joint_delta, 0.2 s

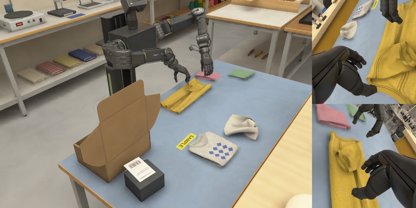R joints 107 35 -107 125 67 -51 55, 431 -2 101, 0 -1 -100, 69 72 -1, 46, tips 13 10 104, 17 69 105, 3 68 105, -10 69 102, -23 70 92. L joints 118 58 -122 120 83 -42 27, 486 165 103, -1 0 -100, -78 63 1, 51, tips 13 -8 104, 17 -71 106, 3 -71 105, -11 -72 102, -24 -74 91. Torso joints 613. Base. Camera 1276 -1188 882, -56 63 -55, 76 65 -4

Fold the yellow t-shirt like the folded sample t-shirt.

R486446514460538537420500t500500500i500500500m500500500r500500500l500500500 L471505521449626516282500t500501500i500500500m500500500r500500500l500500500 B500500500
